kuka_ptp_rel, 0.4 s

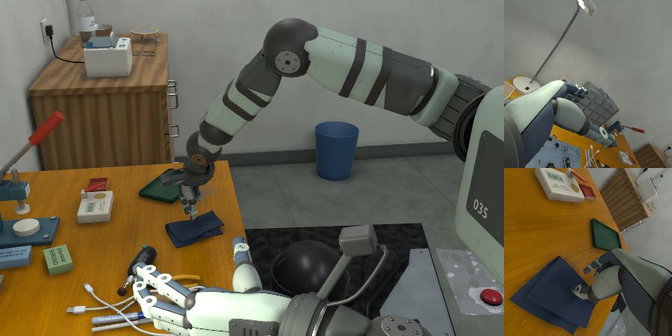R joints 115 11 -24 84 7 -13 53, 518 -487 32, -3 12 -99, 29 -95 -12, 17, tips 13 19 105, 13 60 106, 5 37 62, -9 34 56. L joints 138 47 13 128 -45 27 7, 523 110 334, 32 -95 3, -95 -32 4, 81, tips 13 10 103, 18 -89 104, 3 -89 105, -11 -90 102. Torso joints 654. Camera 527 520 628, -13 -89 -44, -99 14 0

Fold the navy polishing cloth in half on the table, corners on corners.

R: PTP_REL {A1 -1.68, A2 0.41, A3 0.38, A4 -0.99, A5 -0.25, A6 0.93, A7 -0.32}
R: GRIP(16.8)
